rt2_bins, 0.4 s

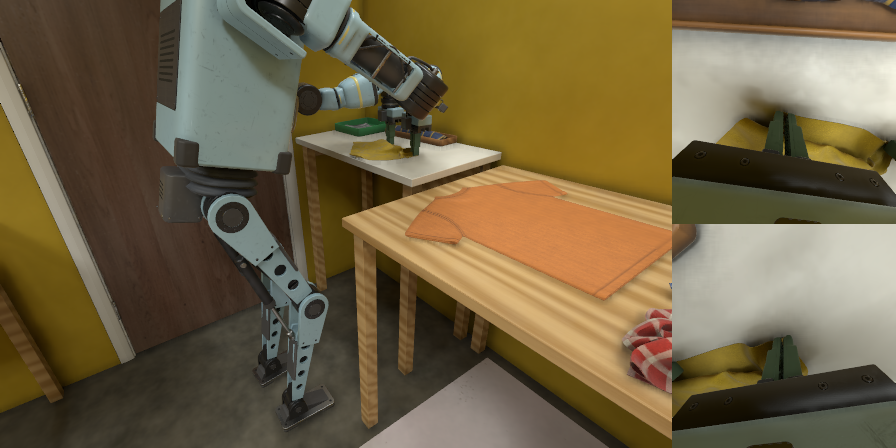R 528 -65 814, 0 0 -100, -27 -96 0, 2. L 570 105 814, 0 0 -100, -19 -98 0, 5. Base. Camera -293 -889 1127, 46 77 -44, 84 -54 -6

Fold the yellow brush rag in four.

0 131 127 137 128 128 132 255 129 127 136 128 127 130 255 128 128 128
